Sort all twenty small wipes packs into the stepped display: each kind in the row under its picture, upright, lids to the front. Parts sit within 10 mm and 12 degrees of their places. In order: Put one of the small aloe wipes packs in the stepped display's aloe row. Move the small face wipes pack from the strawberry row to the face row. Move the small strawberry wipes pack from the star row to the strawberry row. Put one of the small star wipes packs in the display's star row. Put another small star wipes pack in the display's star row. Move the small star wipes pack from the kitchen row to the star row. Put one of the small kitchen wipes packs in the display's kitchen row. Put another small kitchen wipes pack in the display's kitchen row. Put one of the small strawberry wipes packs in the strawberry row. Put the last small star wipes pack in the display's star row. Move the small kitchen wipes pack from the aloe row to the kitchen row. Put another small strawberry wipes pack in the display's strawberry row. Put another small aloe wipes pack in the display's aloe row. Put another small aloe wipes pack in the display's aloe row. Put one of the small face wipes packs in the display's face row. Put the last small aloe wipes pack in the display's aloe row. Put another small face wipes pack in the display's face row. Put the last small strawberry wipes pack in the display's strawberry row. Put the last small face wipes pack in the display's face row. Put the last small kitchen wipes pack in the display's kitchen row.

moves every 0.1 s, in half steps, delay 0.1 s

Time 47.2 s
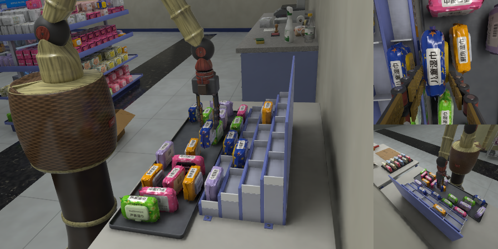C524 R509626545501600500406501533044e448471557

R583428487
R592440486500498500500
R595448486500498500500
R590472487
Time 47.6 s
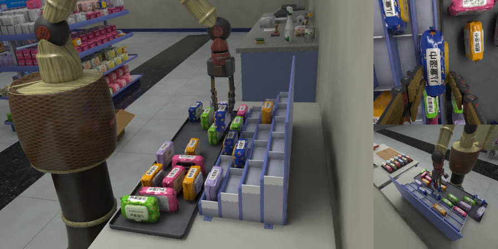C524 R525614543500600500405500532044e450471557

R583510487499496498500
R559544491
R531556496
R508542497
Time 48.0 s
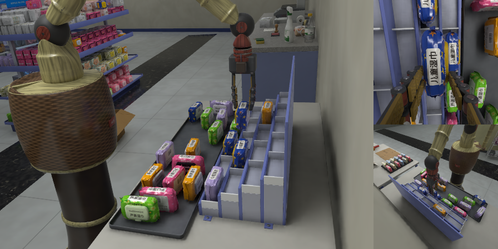C524 R542615541499600500405499530044e459483556

R496518498
hold
hold
hold
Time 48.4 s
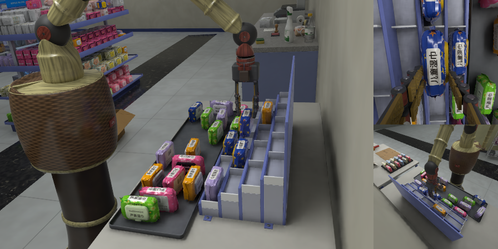C524 R543621541500600500405500530044e461486556

R502516499
R500534500
R497550499
R499548498
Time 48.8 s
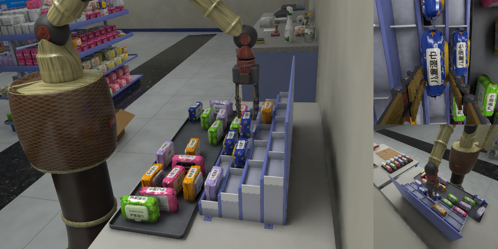C524 R544625541500600500405500530044e463489556

R496542498
R494534499
R494518499
hold
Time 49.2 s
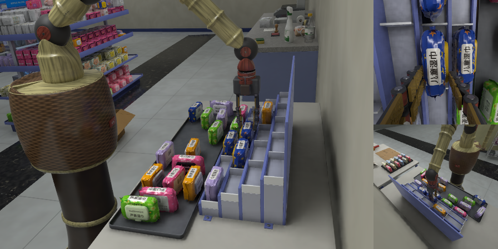C524 R544636540500600500405500530044e465496555

hold
R497496499502500499510
R497496499502500499508
R497496499500500500500
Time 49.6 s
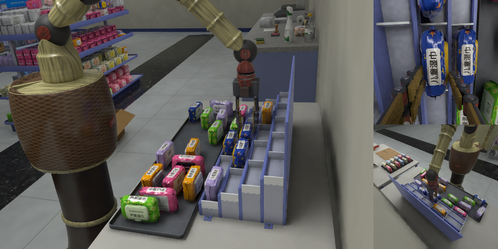C524 R544636540500600500405500530044e465496555

hold
hold
hold
R496494498
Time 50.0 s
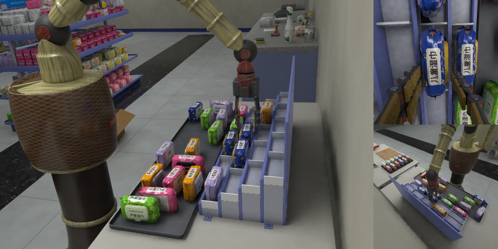C524 R544636541500600500405500530052e465496555

R496474498
R498450497
R495424489
R487416475
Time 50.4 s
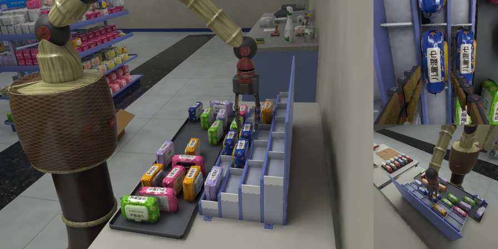C524 R544631540501600500405501530052e464493555

R480430443
R470460414
R466490397501502502500
R466506394
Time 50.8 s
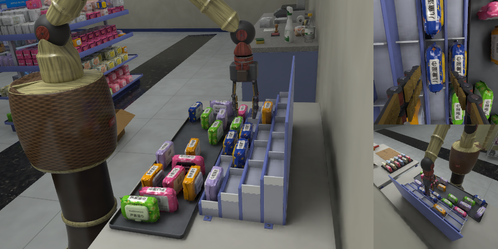C524 R540618530501600500405501530052e459484550

R466514397500502500500
R468516403
R471518423
R478522447
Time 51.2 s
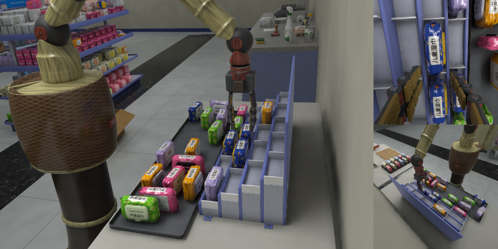C524 R533621507500600501405500532052e455487537

R487514475
R495504493
hold
hold
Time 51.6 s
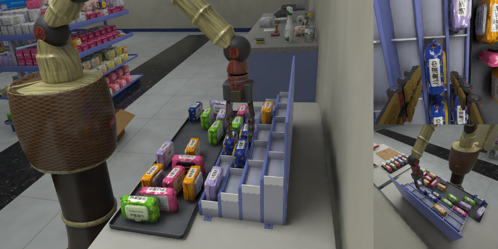C524 R531624501500600500405500532052e455489534

hold
hold
hold
R498496504
hold
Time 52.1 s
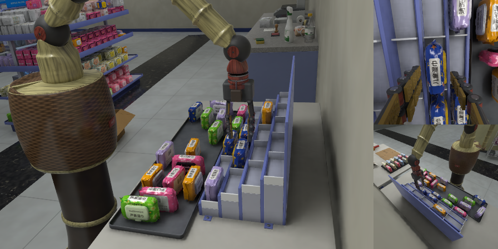C524 R531624501500600500405500532052e455489535

hold
hold
R497514502500498500500
R497530502500496500500
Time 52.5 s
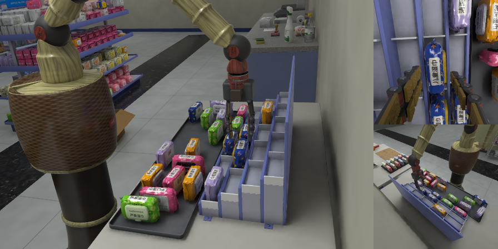C524 R532624502500600500405500531052e455489535

R496542501
R500540500
R497534502
R497522502
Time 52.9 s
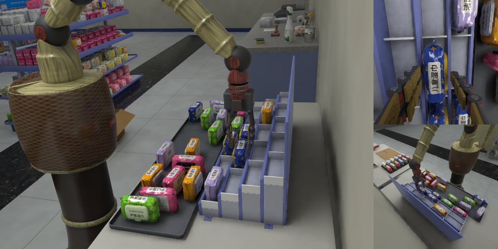C524 R531634502500600500405500530052e458496534

R497508502
hold
R498496501
hold
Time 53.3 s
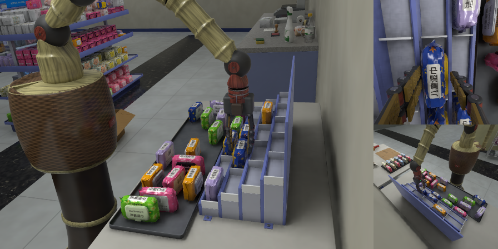C524 R531636502500600500405500530052e458496533

R498496501500500500489
hold
R498496501
Re512506499
hold
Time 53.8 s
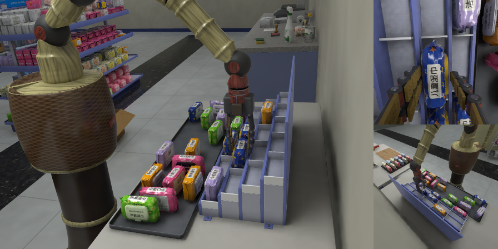C524 R531636502500600500405500530049e458497533

hold
R498494501
R497488502
R498474501
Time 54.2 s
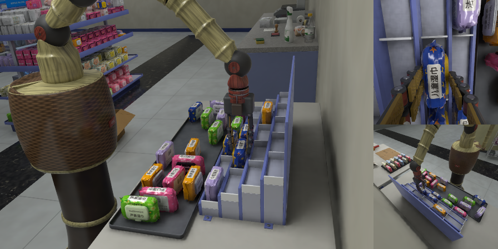C524 R531636502500600500405500530044e459496533

R498444501
R498412501
R499388503
R501386509
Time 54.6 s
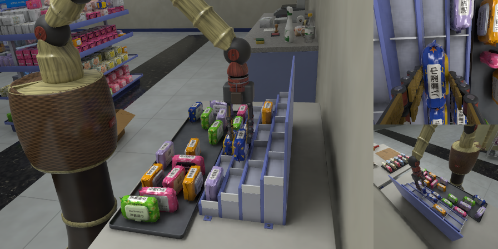C524 R531621502501600500405500530044e454486535

R522402529
R544428554
R564464575
R573492586
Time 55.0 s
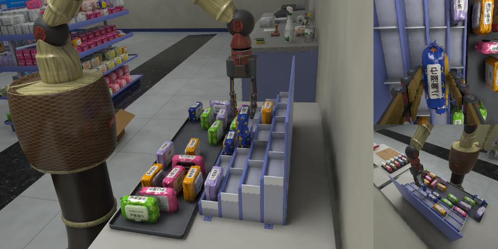C524 R537606509500600500405500530044e453480539

R574512587
R569516583
R552522566
R536522546501502497500
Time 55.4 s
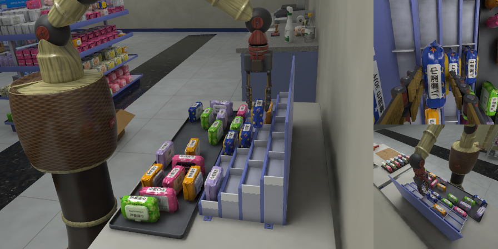C524 R553609526499600500405500530044e462488548

R516514523
hold
hold
hold
